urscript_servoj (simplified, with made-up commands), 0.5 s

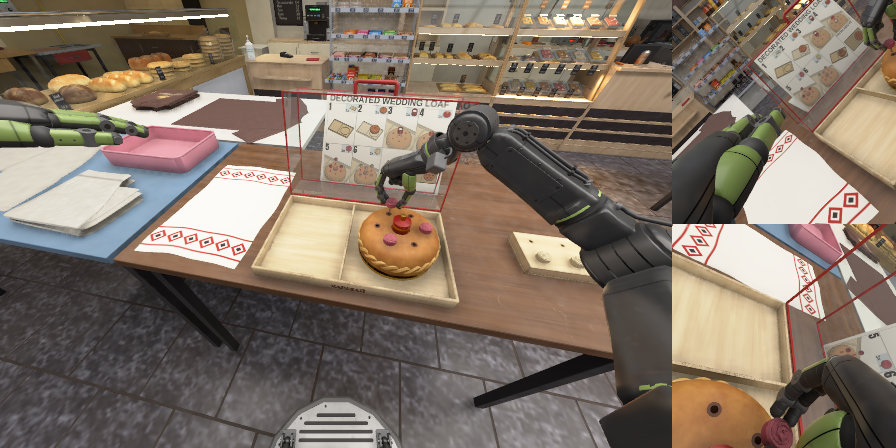R joints 79 42 -61 92 86 -75 -6, 538 -138 133, 0 0 -100, 59 80 0, 24, tips 16 28 124, 24 66 124, 7 67 125, -9 41 60, -21 40 54. L joints 84 88 -37 116 109 -84 6, 359 340 303, 16 -9 -98, -86 48 -18, 29, tips 55 -104 74, 27 -144 96, 4 -153 102, -18 -145 97, -40 -125 83. Torso joints 346. Base. Camera 103 1 478, 71 0 -70, 0 -100 0
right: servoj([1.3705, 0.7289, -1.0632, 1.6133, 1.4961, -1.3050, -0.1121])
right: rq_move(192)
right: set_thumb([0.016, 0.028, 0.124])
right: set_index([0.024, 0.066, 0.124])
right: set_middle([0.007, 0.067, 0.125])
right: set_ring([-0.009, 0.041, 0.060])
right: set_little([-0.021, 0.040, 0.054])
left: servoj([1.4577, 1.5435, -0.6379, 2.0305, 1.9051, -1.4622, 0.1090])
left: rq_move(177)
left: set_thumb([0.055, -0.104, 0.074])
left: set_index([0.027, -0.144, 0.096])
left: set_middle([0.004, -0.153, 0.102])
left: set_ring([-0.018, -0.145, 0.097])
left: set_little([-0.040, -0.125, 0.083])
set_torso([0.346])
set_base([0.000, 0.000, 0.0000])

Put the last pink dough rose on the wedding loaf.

right: servoj([1.3435, 0.7400, -1.0678, 1.6369, 1.4809, -1.2840, -0.1061])
right: rq_move(230)
right: set_thumb([0.016, 0.030, 0.124])
right: set_middle([0.006, 0.064, 0.124])
right: set_ring([-0.010, 0.041, 0.060])
left: rq_move(178)
left: set_ring([-0.017, -0.144, 0.098])
left: set_little([-0.040, -0.125, 0.084])
